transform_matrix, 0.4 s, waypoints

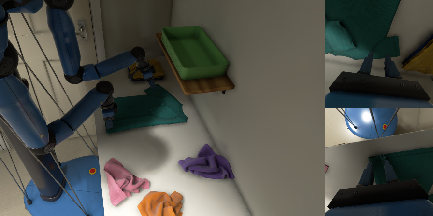R 256 88 850, -1 4 -100, -36 93 4, 33. L 439 374 887, 35 13 -93, -37 93 -1, 36. Base. Camera 519 -704 1759, -1 72 -70, 99 8 7
right matrix: -0.932 -0.364 -0.008 0.256 -0.364 0.931 0.038 0.088 -0.006 0.038 -0.999 0.850; gripper: 0.033
left matrix: -0.860 -0.370 0.351 0.439 -0.346 0.929 0.131 0.374 -0.374 -0.009 -0.927 0.887; gripper: 0.036
base: 0.000 0.000 0.000

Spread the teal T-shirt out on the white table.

right matrix: -0.932 -0.363 -0.011 0.256 -0.363 0.931 0.044 0.087 -0.006 0.045 -0.999 0.862
left matrix: -0.861 -0.371 0.348 0.431 -0.347 0.929 0.131 0.379 -0.372 -0.008 -0.928 0.891
